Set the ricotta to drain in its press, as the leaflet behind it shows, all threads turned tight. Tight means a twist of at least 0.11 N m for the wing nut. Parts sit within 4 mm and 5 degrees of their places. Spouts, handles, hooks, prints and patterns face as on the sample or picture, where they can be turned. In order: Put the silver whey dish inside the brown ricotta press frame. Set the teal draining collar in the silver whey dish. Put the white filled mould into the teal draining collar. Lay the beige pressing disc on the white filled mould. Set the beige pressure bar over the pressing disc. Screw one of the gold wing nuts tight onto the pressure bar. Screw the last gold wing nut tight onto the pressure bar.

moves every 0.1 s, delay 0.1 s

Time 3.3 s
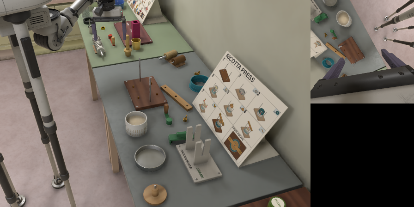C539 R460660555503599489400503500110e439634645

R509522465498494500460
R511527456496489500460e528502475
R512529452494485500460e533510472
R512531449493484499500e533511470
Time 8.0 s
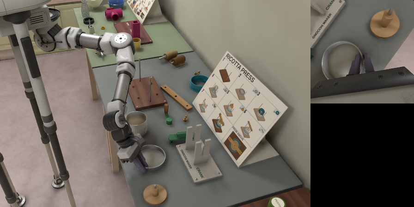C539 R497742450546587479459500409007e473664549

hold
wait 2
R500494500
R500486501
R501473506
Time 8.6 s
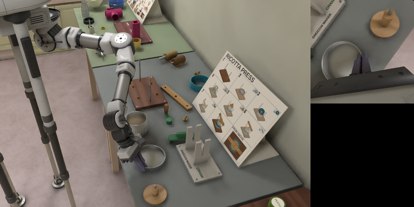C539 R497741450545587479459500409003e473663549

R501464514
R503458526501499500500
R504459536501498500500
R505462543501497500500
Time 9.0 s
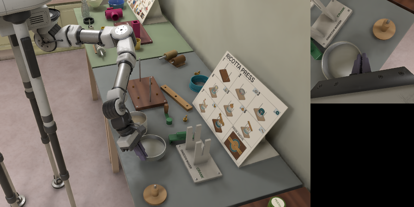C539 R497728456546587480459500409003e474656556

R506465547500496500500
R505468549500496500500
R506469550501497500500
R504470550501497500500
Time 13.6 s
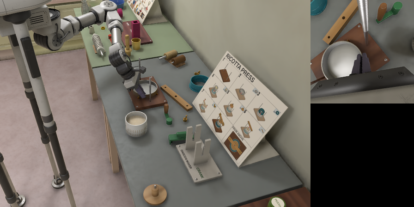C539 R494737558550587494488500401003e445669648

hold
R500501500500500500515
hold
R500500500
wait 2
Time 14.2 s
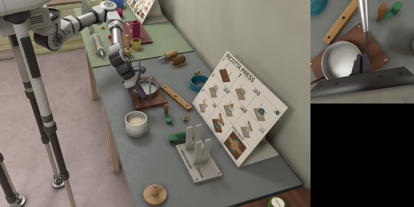C539 R494737558550587495488500401011e446669648

hold
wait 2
R500495500
R500488500
R500478501
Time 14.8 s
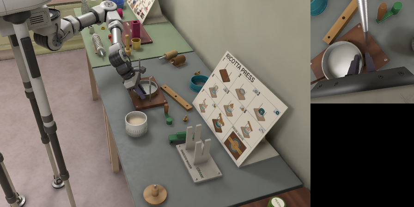C539 R494737558550586495488501401018e446668648

R500470502500500500508
R503459505
R507453510500499500500
R513453520
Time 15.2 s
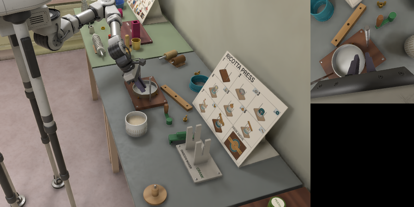C539 R494725559550586494488500401018e444662649

R519460530500498501500
R525474539500498501500
R529487544500498500500
R532499545500498500500
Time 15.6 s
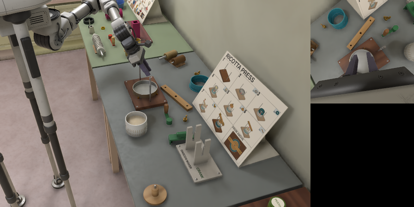C539 R501709570549587496491500400026e435654654

R535505543500498500500
R541509534500498500500
R548510522500498499500
R552511505500498499500
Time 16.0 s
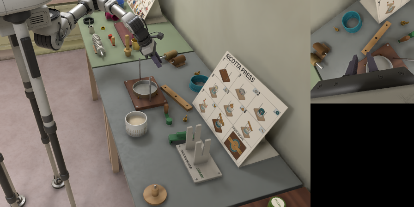C539 R515710587549587497493500400026e429657658

R554510492500498499500
R553511482500498500500
R552512479500498500500
R550516479500498499500
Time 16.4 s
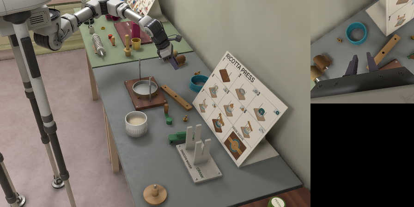C539 R536714586549587498496500400026e442661650

R547519481500498499500
R539522485
R529521489
R518517494
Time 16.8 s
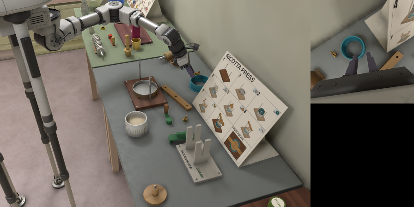C539 R555721579549587499498500400026e456666637

R510511496
R504505499
R501502499
R500501500
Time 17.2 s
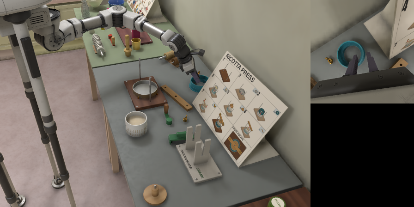C539 R560726578550587499498500400026e459669633

hold
hold
hold
R502504500
R504508499500499500500
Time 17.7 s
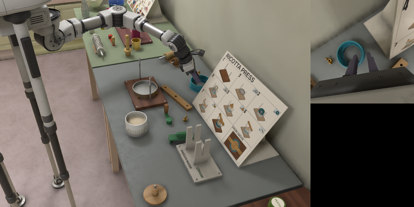C539 R560727578550587499498500400026e459669633

R507515499
R509519500
R510520500
R509516500
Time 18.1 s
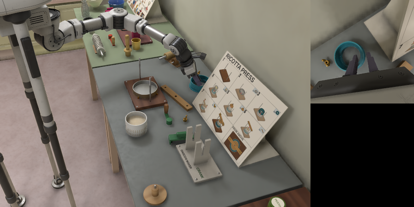C539 R562732577550587500499500400026e461672631

R507512500
R504508500
R502504500
hold
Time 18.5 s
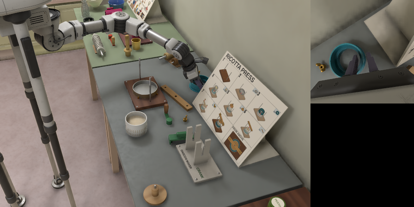C539 R565737577550587500499500400026e462675629

hold
R500500500500500500474
hold
hold
hold
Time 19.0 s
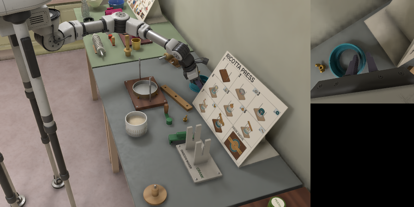C539 R566738578550587500499500400018e462675629

hold
hold
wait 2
R500493500
R499485499
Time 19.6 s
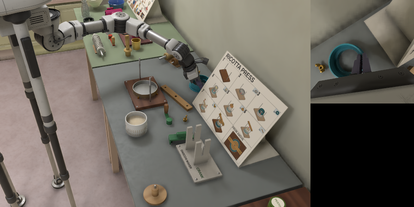C539 R566738578550587500499500400004e462675629

R494471498
R486461497
R473457494
R461460491
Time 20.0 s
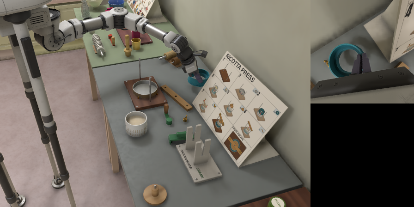C539 R562725577550586500499500400004e461670631

R452468488
R447475487
R444482486
R443486486
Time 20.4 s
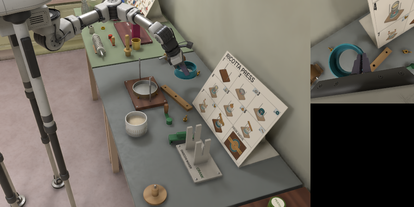C539 R543713572550586500499500400004e454661639

R442490486
R442493486
R441498485
R442502485
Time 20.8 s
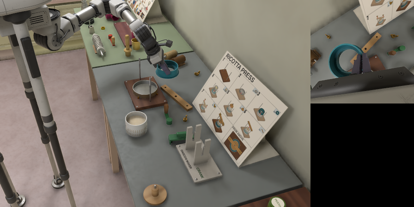C539 R520709566550586499499500400004e447656645

R445512486
R451523488
R465531491
R480533495
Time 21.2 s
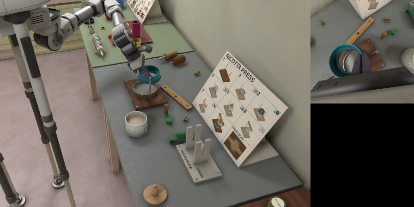C539 R499715561550586499499500400004e444656648

R491526498e503509498
R497517499
R500508499
hold
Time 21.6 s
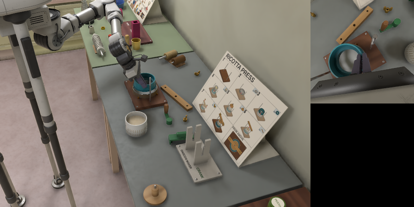C539 R495724560550587499499500400004e445660648

hold
hold
R500501501
R500504501
R500506501
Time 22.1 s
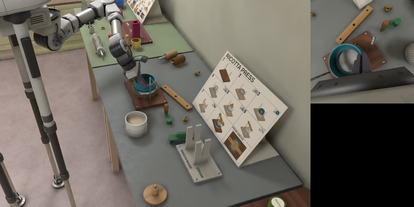C539 R495725560550587499499500400004e445661648

R500506501
R500506501
R500506500
R500506500
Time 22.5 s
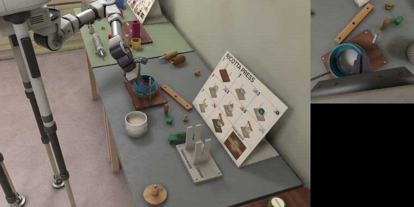C539 R495727561550587499499500400004e445662648

R500506500
R500506500
R500506500
R500506500
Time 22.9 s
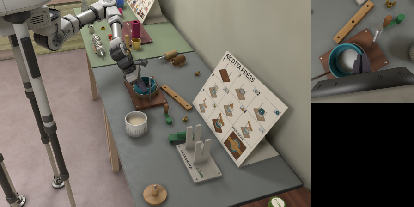C539 R495730560550587499499500400004e445664648

R500506500
R500506500
R500506500
R500500500
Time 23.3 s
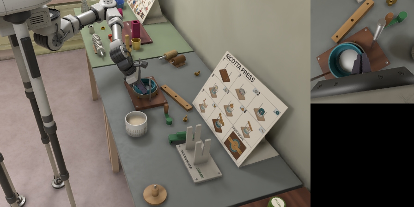C539 R495732560550587499499500400004e446665648

hold
hold
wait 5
R500500500501500500515
hold
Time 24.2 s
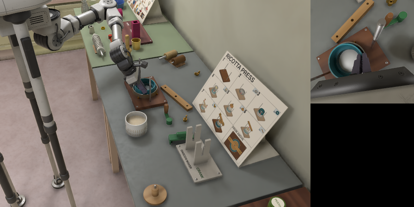C539 R495732560550587499499500400004e446665648

hold
hold
hold
hold
